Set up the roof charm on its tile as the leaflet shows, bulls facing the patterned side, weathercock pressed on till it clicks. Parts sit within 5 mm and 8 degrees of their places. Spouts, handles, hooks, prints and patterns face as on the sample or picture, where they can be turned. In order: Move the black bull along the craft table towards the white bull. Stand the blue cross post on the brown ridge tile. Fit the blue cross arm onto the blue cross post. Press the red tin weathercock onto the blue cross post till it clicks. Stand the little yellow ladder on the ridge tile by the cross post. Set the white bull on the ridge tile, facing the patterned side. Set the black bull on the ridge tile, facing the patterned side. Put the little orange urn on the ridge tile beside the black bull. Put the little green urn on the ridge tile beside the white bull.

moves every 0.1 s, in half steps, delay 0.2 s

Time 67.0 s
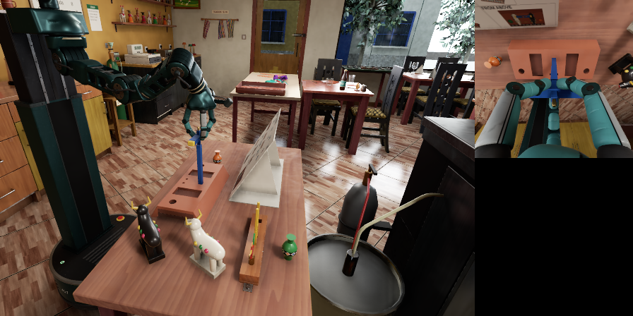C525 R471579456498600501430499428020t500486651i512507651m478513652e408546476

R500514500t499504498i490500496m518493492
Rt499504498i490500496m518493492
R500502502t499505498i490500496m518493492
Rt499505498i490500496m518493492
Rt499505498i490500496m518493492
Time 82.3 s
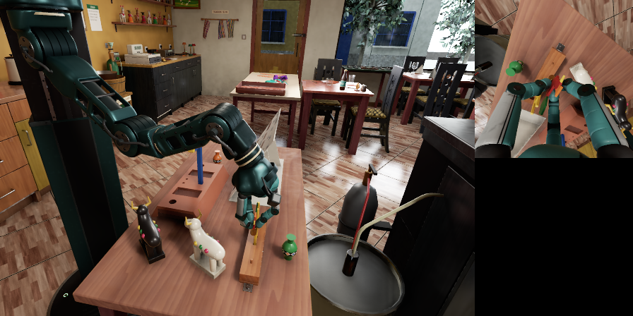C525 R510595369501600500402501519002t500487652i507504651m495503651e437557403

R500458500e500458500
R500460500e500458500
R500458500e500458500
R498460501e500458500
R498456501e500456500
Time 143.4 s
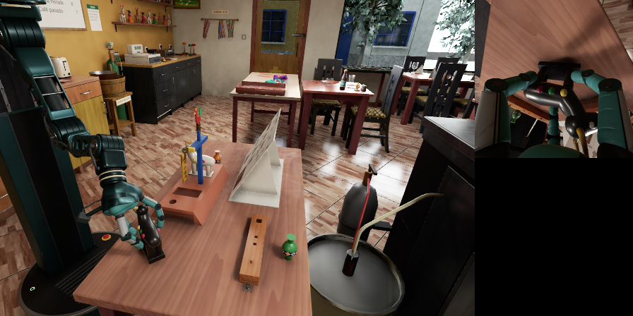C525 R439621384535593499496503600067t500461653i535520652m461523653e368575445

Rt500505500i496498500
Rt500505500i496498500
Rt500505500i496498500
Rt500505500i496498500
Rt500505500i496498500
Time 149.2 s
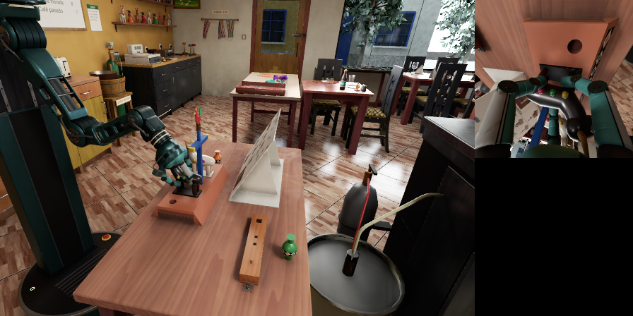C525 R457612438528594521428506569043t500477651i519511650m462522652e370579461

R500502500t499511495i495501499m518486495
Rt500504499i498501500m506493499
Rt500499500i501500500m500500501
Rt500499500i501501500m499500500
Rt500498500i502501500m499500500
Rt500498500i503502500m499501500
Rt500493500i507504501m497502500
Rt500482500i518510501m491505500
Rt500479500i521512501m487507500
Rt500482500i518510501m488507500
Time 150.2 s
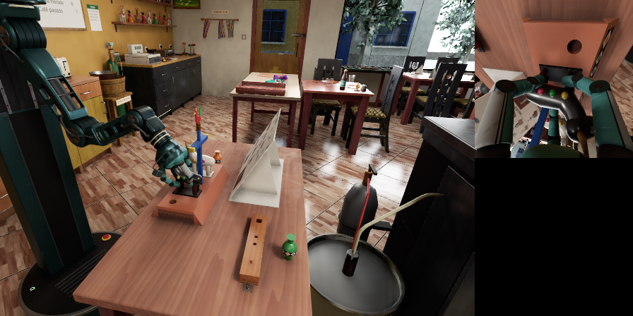C525 R457612438528594521428506569055t500470652i524514651m457525652e370579461

Rm494504500
Rm499501500
Rm502499500
Rm503498500
Rm504498500
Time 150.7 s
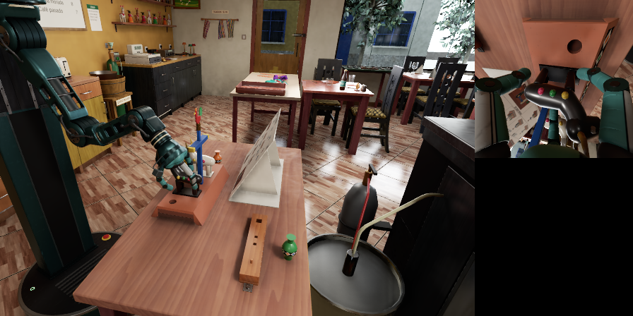C525 R457612438528594521428506569093t500449652i544526652m447531652e370579461

Rm504498500
R500498500m504498500
R498490498m504498500
R494478495m504497500
R487456489m504498500
R482436482
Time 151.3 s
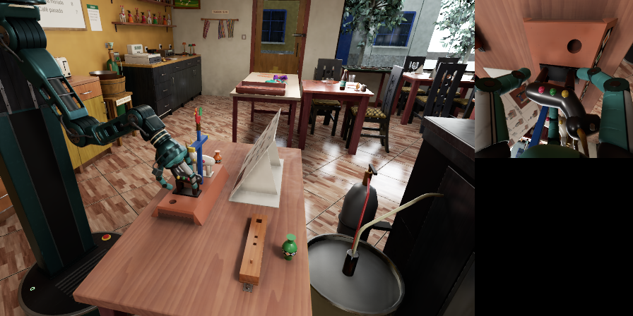C525 R457610437528594521428506569089t500449652i544526652m452528652e371579461

R482434458498502500500
R486442430494502501500
R498452411490502503500
R507456402486502503500
R528452414480496498500
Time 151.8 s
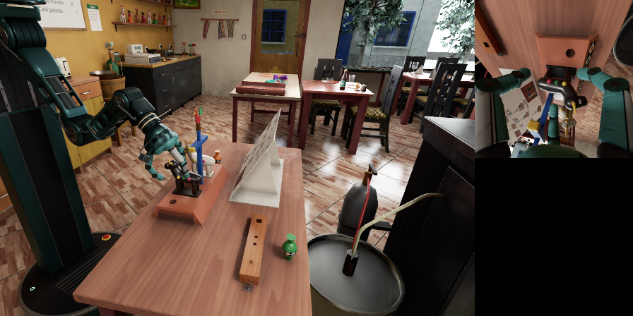C525 R454594423528595516429509570087t500449652i544526652m455526652e375574453

R550444438476490494500
R570444480475484492500
R582448522477480490500
R586454550481480486500
R582458566487480487500
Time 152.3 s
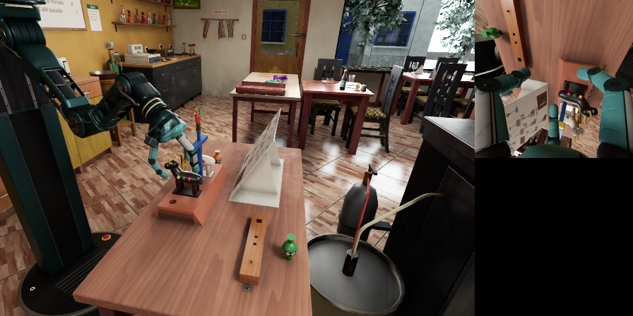C525 R468580412532595501423525558087t500449652i545526652m455526652e385563448

R575462575491480487500
R569462579493480487500
R563466584493482487500
R560468588495482488500
R556472591497482490500
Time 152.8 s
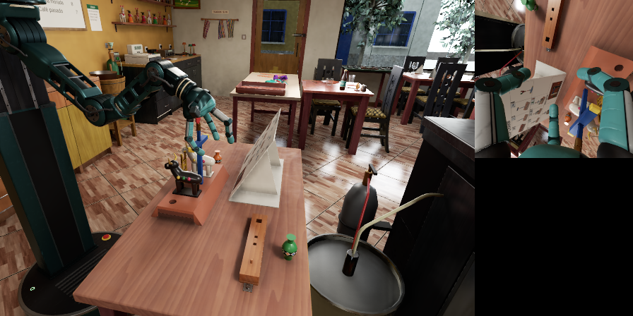C525 R488570431542591499418539541087t500449652i545526652m455526652e394557457

R552474595499482490500
R545478599499484490500
R541484600499484490500
R535496604499486490500
R529506605497486490500
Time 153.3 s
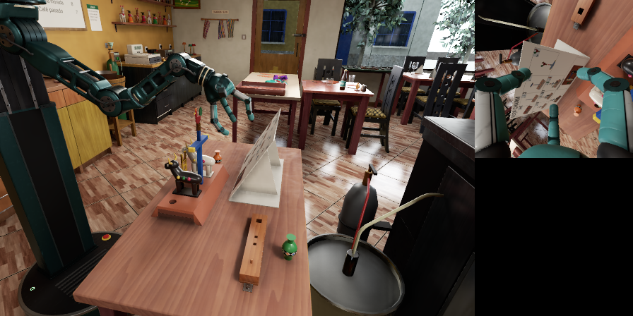C525 R500564454549587503416547528087t500449652i545526652m455526652e399553465

R519530602495490491500
R507550595493492493500
R493570582490494497500
R480582570490496501500
R468586563491498505500
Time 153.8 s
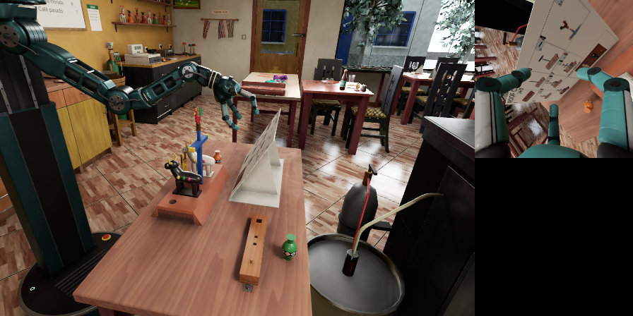C525 R505573483555583504417554516087t500449652i545526652m455526652e397557481

R461584559491498509500
R457582558493496511500
R452580562495496514500
R448576562497496514500
R446572561497496516500
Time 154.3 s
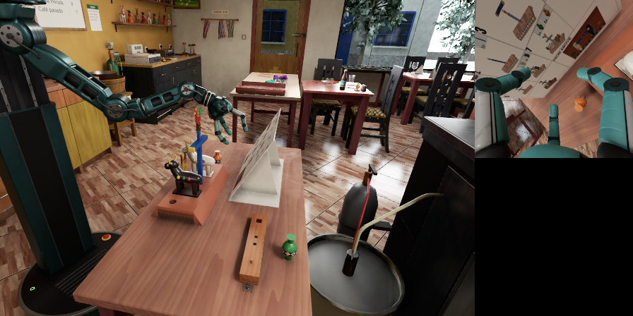C525 R495596499548588499413548510087t500449652i545526652m455526652e388566489

R446566559497496516500
R449558556497496516500
R460542543499498512500
R474526526499498508500
R487512511
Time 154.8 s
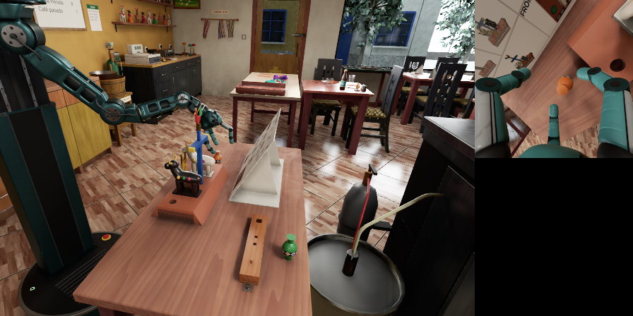C525 R482611513537593498407537506087t500449652i545526652m455526652e382571495

R496504504
hold
hold
R500508500t500502500i498499500m502499500
R500518500500500502500t500508500i493496500m507496500
R500536500t500512500i490494500m510494500
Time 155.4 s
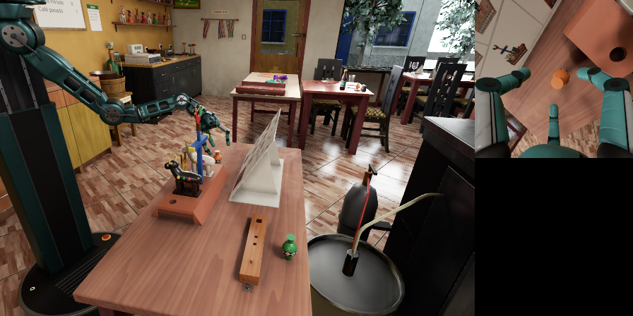C525 R479614516535594498406535505087t500449652i544526652m455526652e381571496

R502546500t500512500i490494500m510494500
R500548500t500501500i498499500m503499500
R500540500t500507499i491495498m509495498
R500528500t500503500i496498500m504498500
R500518500t500504499i495497499m506497499
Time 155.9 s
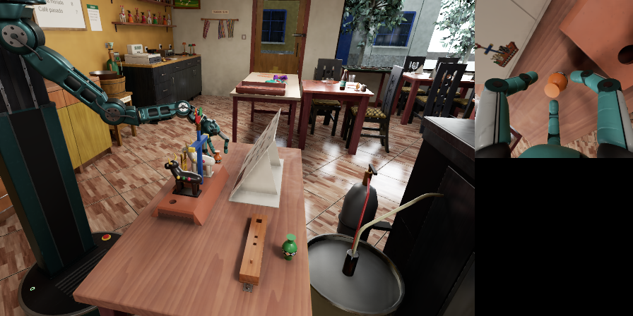C525 R479624516533594498406534505064t500460652i535520652m465520652e381571496

R500510500t500510498i488493497m512493497
Rt500501500i498499500m502499500
Rt500497502i504502502m496502502
Rm493504502
Rt500501501i499499501m501499501
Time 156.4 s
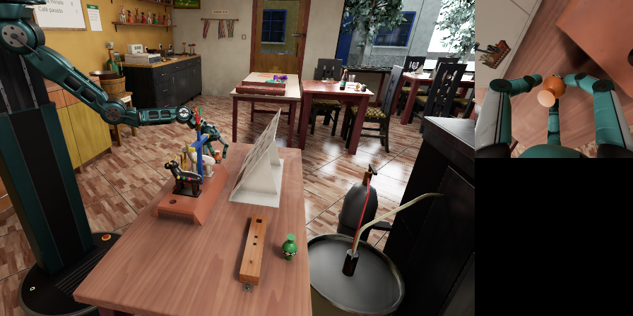C525 R479628516534594498406534505041t500469651i524514650m476514650e382571496

Rt500505500
Rt500506500i495497500
Rt500506500i495497500m505497500
Rt500506500i496497500
Rt500506500i495497500m505497500
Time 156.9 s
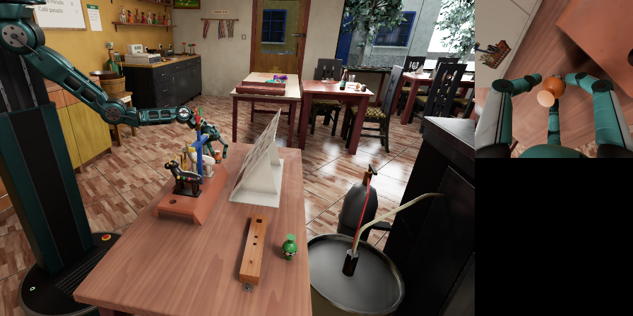C525 R479628516534594498406534505044t500470653i526515653m474515653e382571496

Rt500501500i499500500m502499500
Rt500504498i495497498m505497498
Rt500508496i490494495m510494495
Rt500511496i486492494m513492494
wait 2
R500486500
R502470496500502500500
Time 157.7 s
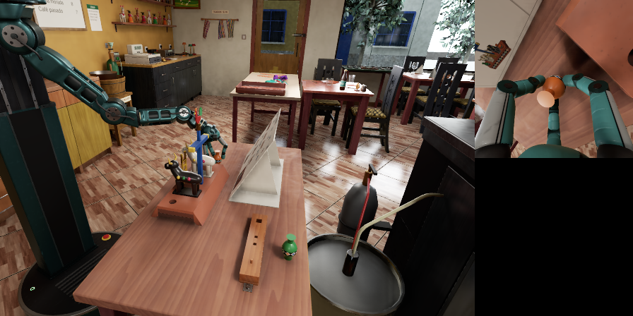C525 R479628516534594498406534505035t500475652i522513652m478513652e382571496

R515450487502506498500
R529436472504510496500
R544428456506516497500
R551426442508520497500
R554426437511522495500
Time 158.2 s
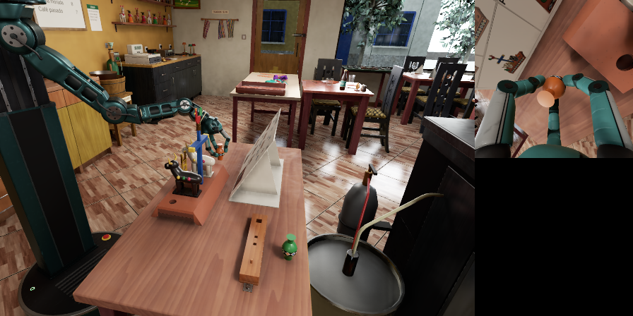C525 R485615510535594498407535513035t500475652i522513652m478513652e385568495

R550428432511524495500
R547428430512524495500
R543426428514526495500
R539428421518528496500
R536430419522530496500
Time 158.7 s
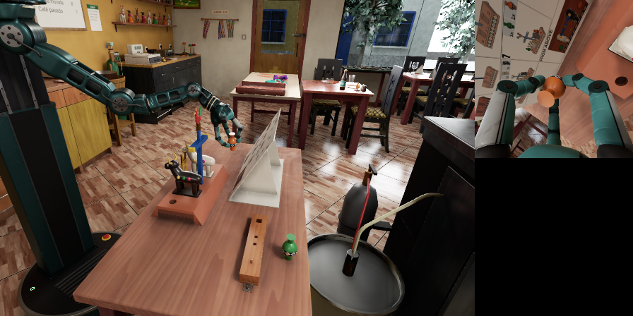C525 R498595492539592500414536537035t500475652i522513652m478513652e396557488

R532434415528534497500
R526440414535538495500
R518448415541542496500
R511460423546542498500
R504472434548542498500
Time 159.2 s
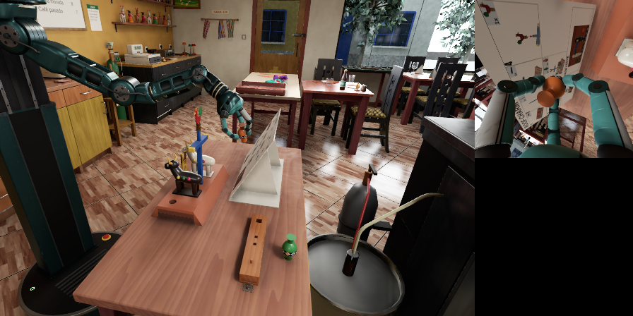C525 R506579470544589513433522571035t500475652i522513652m478513652e405546476

R501482446548544500500
R498490454548544500500
R496492459548544500500
R492496461546544500500
R492496461546544502500
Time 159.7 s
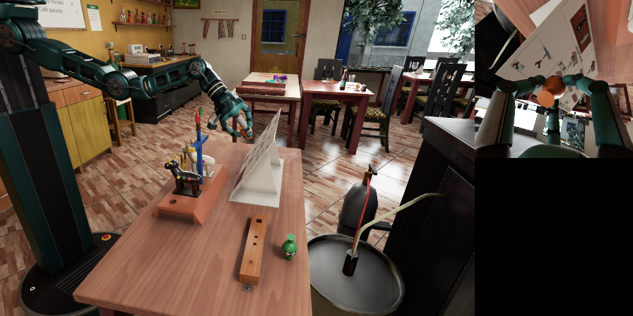C525 R507574456554578532468484593035t500475652i522513652m478513652e406540465

R492500461546546502500
R491498463544548502500
R490500461542548502500
R490500459542550504500
R488500457540550504500
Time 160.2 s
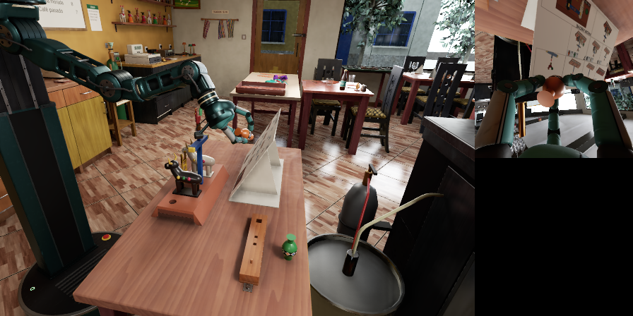C525 R505573447567565536504449586035t500475652i522513652m478513652e405539459

R486498455540552504500
R482502452538552503500
R480502450536554503500
R478504450536554503500
R476506450536554503500
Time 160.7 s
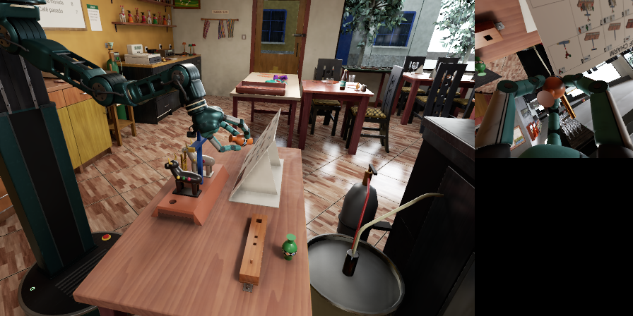C525 R502573433580556520542422546035t500475652i522513652m478513652e402542451

R472508449534554505500
R471508449532556505500
R469510449532558503500
R465512449530558503500
R460514450530556503500
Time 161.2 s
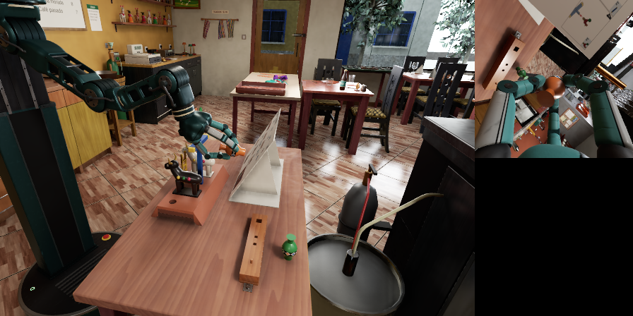C525 R494576419583556495556417494035t500475652i522513652m478513652e398545447

R458514452530558501500
R456516456530558501500
R453516460528558501500
R451518463528560499500
R451520467528560497500
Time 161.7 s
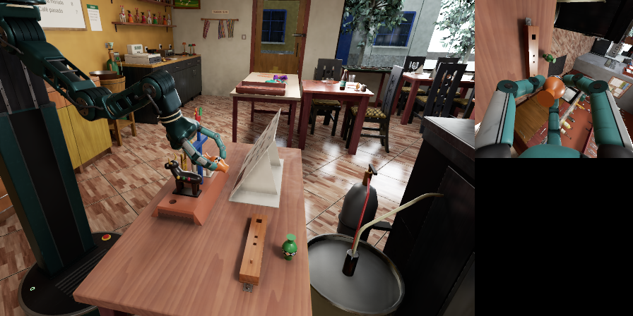C525 R483580406572562469540427445035t500475652i522513652m478513652e393551443

R451520469529558495500
R452520476529558493500
R453520482531556493500
R453522488533556491500
R454522496533556489500
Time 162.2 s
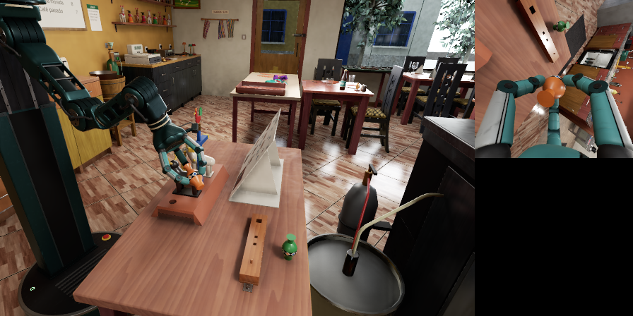C525 R469586398553570453498445416035t500475652i522513652m478513652e386559442

R458524502533554487500
R461524508535552487500
R465524515539550488500
R468524521541548486500
R469526527541548486500
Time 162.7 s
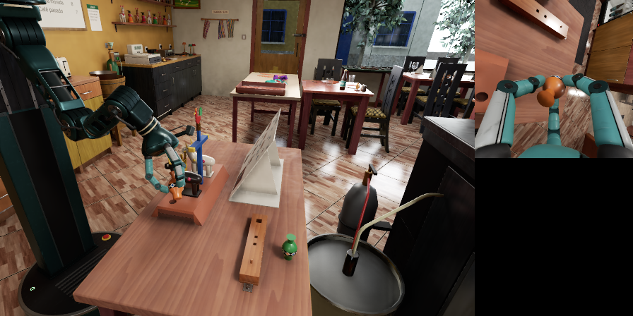C525 R458592399538581456451477416035t500475652i522513652m478513652e377568444

R473526536545546488500i487494494m513494494
R476528542547544488500i487494494m513494494
R479530550549540490500i487494494m513494494
R481534556551538493500i487494495m513494495
R482538565555534497500
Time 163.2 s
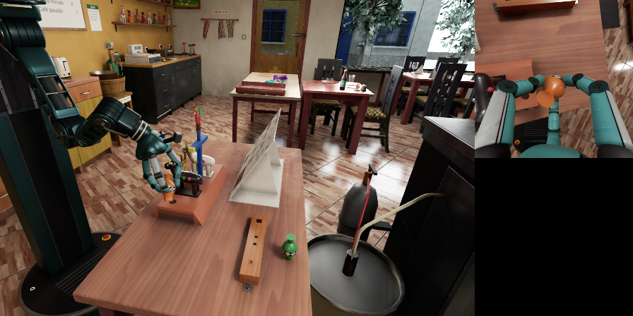C525 R451600410534592478420515442035t500475652i522513652m478513652e369576448

R484542569552530499500i487494495m513494495
R491544557540522502500i487494494m513494495
R498544542526512502500i487494494m513494495
R502538524514506501500i487494494m513494495
R501528510i487494495m513494495
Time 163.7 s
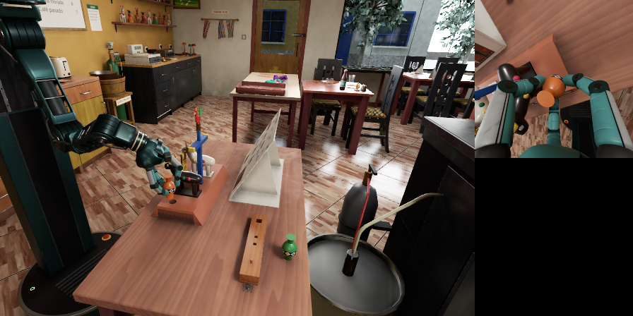C525 R448610425533594506410533471035t500475652i522513652m478513652e362581453

R502512502i487494495m513494495
Ri487494495m513494495
R500500498i487494495m513494495
Ri487494495m513494495
Ri487494495m513494495
R500500498i487494494m513494495
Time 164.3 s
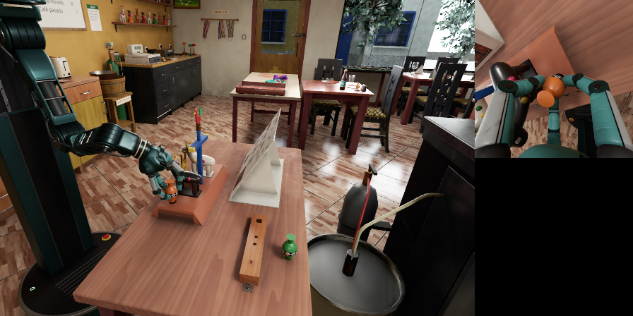C525 R448615427532594509410534474035t500475652i522513652m478513652e361582454

R502502498i487494494m513494495
R502506498i487494494m513494495
R500506500i487494495m513494495
R500506500i487494495m513494495
R500506500i487494495m513494495
R500508500i487494495m513494495
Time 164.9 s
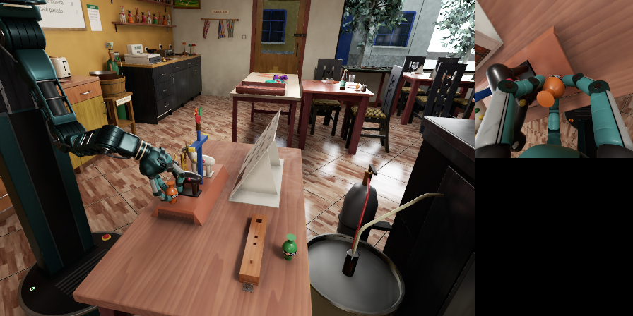C525 R448616427532594509410534474035t500475652i522513652m478513652e361582454

R500510500i487494495m513494495
R500510500i487494495m513494495
R500506500i487494495m513494495
R498504500i487494495m513494495
Ri487494495m513495495
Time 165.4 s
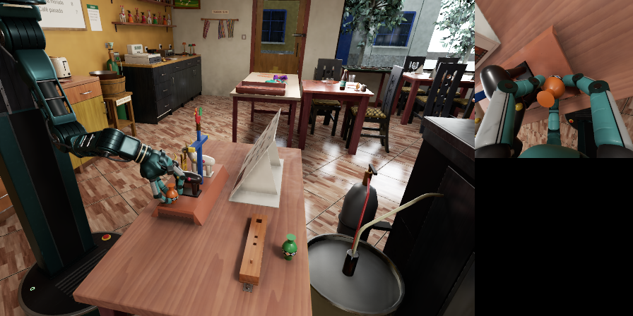C525 R449618427533594509410534474035t500475652i522513652m478513652e361582454

Ri487494495m513495495
Ri487494495m513495495
R500500500i487494495m513495495
Ri487494495m513495495
Ri487494495m513495495
Ri487494495m513495495
R500500500i487494495m513495495
Ri487494495m513495495
Ri487494495m513495495
Ri487494495m513495495
Rt500509496i487495495m512495495
Rt500504498i494497498m506498498
Rt500499500i500500501m500500501
Ri501501500m499500500
Rt500499500i501501500m499501500
Rt500498500i502501499m498501499
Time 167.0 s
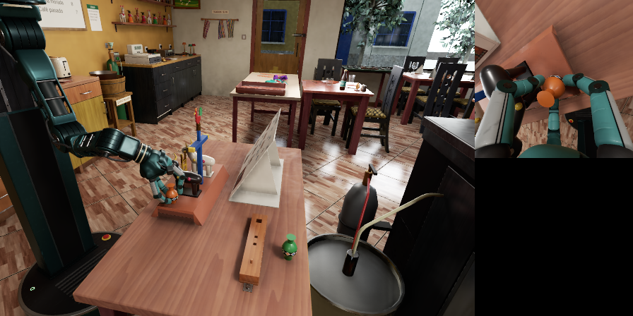C525 R448618427532594509410534474038t500473653i524514653m476514653e361582454

Rt500497500i503502500m497502500
Rt500492500i507504500m493504500
hold
hold
hold
hold
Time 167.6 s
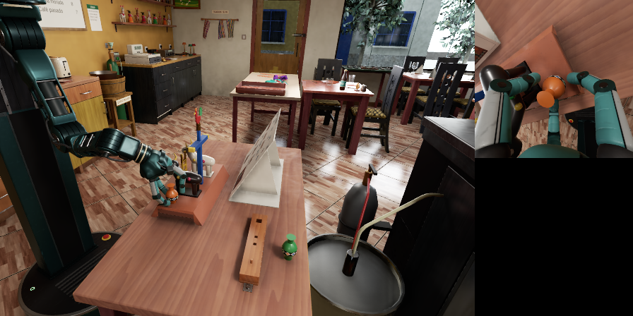C525 R448618427532594509410534474055t500465653i531518653m469518653e361582454

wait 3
R500494500
R500484500
R500462500
R500436500
R493418487486498495500
R485410468465494489500
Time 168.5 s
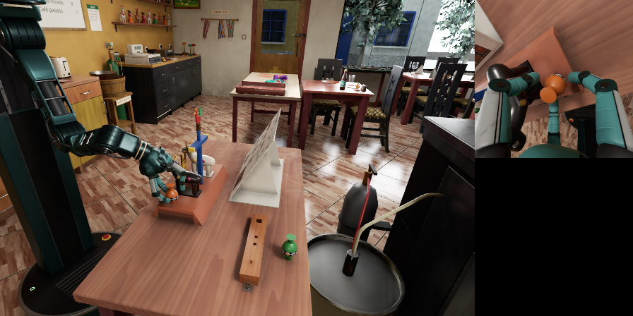C525 R448613427532594509410534474055t500464653i531518653m469518653e362581453

R494430453453492490500
R521458444452492494500
R537488451464492501500
R537506469477492508500
R525510488487494507500
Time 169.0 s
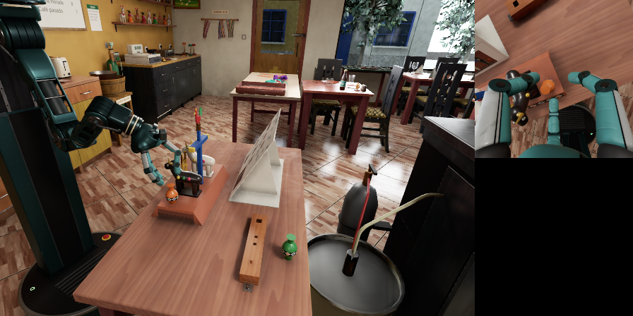C525 R449596417539590483414530460055t500464653i531518653m469518653e364580453

hold
hold
hold
hold
B503500500
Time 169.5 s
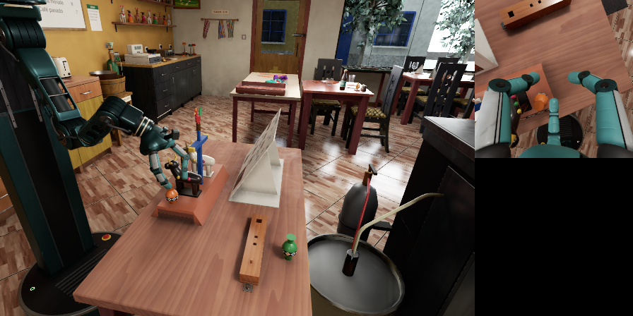C525 R454596413537589474414522453055t500464653i531518653m469518653e368578452

B511500500
B522500500
B534500500
B544500500
B552500500
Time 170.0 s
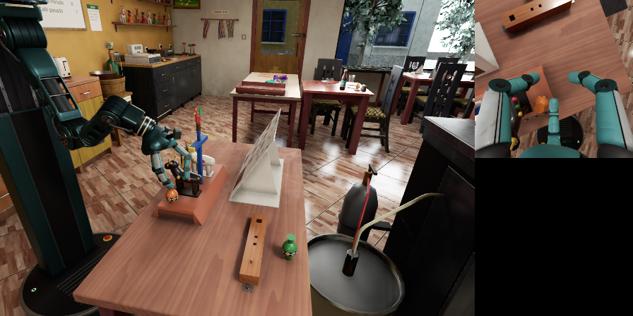C525 R457596411537589474414522453055t500464653i531518653m469518653e372578450

B559500500
B564500500
B567500500
B567500499
R502502498 B566500499
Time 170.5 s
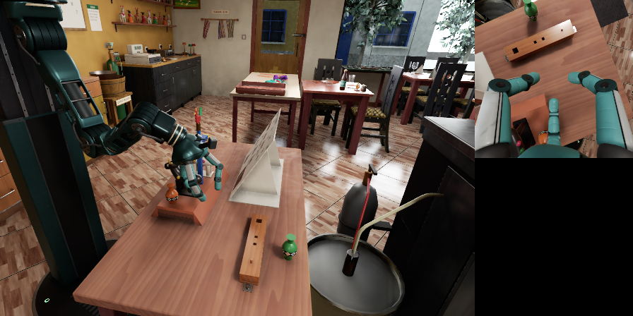C525 R485596395537589475414522453055t500464653i531518653m469518653e403578432

B563500500
B558500500
B551500500
B543500500
B533500500
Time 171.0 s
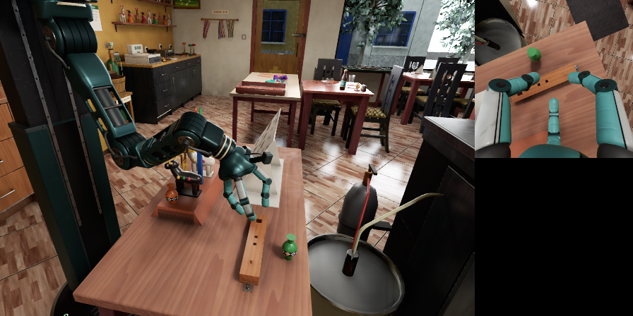C525 R513597380537590475414522453055t500464653i531518653m469518653e427578419

B522500500
B511500500
hold
hold
hold
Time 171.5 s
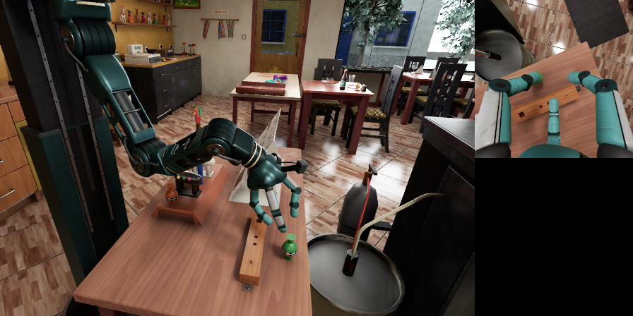C525 R527597372536590475414522453055t500464653i531518653m469518653e441578411

hold
hold
R508504499498498504500
R514508501493494509500
R524518506488486517500
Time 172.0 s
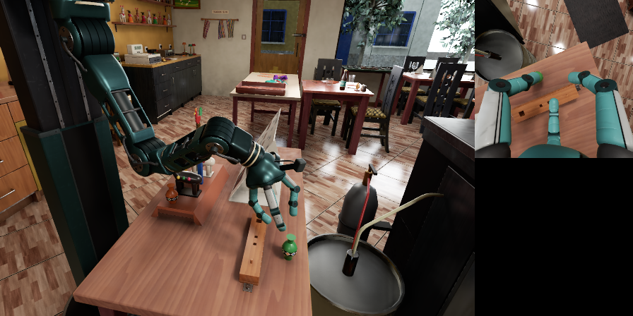C525 R526597372537589475414522453055t500464653i531518653m469518653e440578411

R529532513484476525500
R532542521483468531500
R531548531483462533500
R527548535487462529500
R521542532494466524500
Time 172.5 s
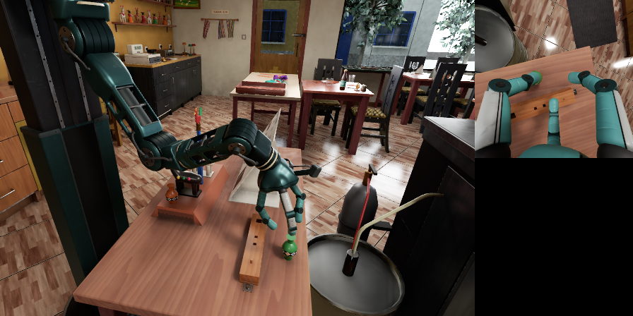C525 R533605375523592469424497435055t500464653i531518653m469518653e452570411

R516530524499474516500
R511518513501484510500
R505510507
R502502502
R500500500500500500500
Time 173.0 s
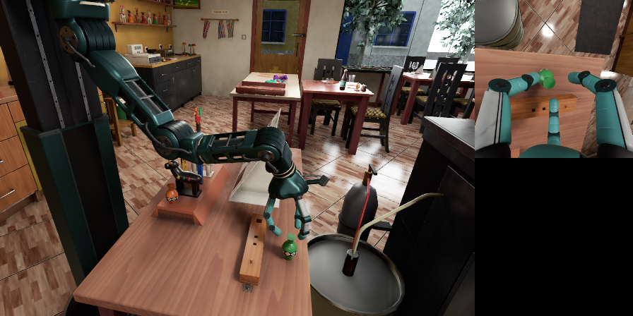C525 R537613382515594469443483420055t500464653i531518653m469518653e459564412

hold
hold
R498508500
R496520502
R496536502500498500500
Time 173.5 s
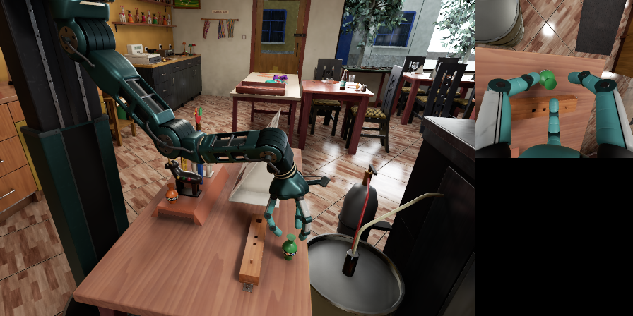C525 R537614382515594469443483420055t500464653i531518653m469518653e459564412

R498548502
R498550500
R500542500
R500530500
R500520500
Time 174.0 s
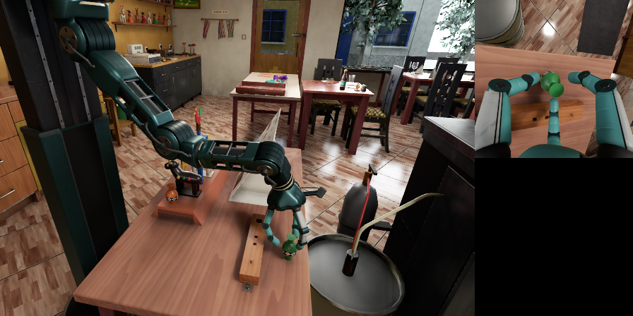C525 R537624382515594470444483419055t500464653i531518653m469518653e458565412

R500510500
hold
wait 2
Rt500505500i495497500m504497500
hold
Rt500505500m504497500
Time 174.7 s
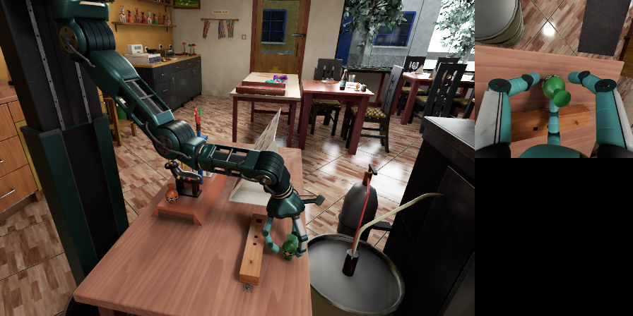C525 R537628382515594469444483419055t500464653i531518653m469518653e458565412

Rt500505500i495497500m504497500
Rt500505500m504497500
Rt500505500i495497500m504497500
Rt500505500i495497500m504497500
Rt500501499i498499499m502499499
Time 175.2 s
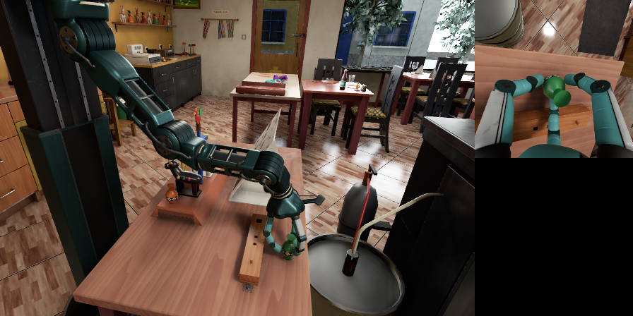C525 R537628382515594469444483419039t500473653i524514653m476514653e458565412

Rt500505498i494496497m506496497
Rt500508496i489494494m511494495
Rt500511496i487493494m513493494
Rt500510496m512493495
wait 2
R500486500
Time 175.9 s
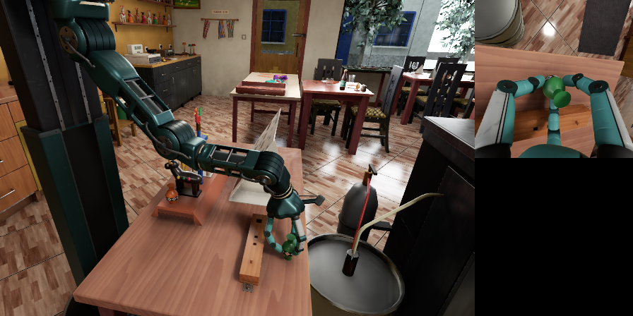C525 R537628382515594470444483419035t500475652i522513652m477513652e458565412

R502470502498500498500
R517450510494502495500
R530434523490504497500
R536420541493510505500
R533418559503514514500
